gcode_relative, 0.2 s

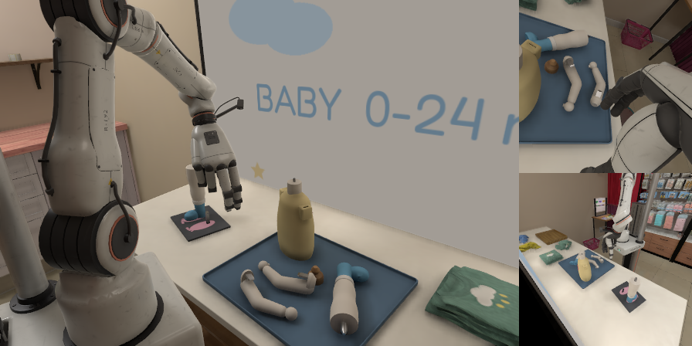R 418 225 218, 10 12 -99, -27 -95 -14, 98, tips 21 7 176, 33 126 178, 9 126 178, -14 57 93, -30 56 84. Base. Camera 40 -557 618, 49 79 -37, 84 -55 -6

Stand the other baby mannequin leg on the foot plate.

G91 G1 X1.2 Y-29.7 Z-0.4 A1.2 B2.1 C-7.9 S98.4
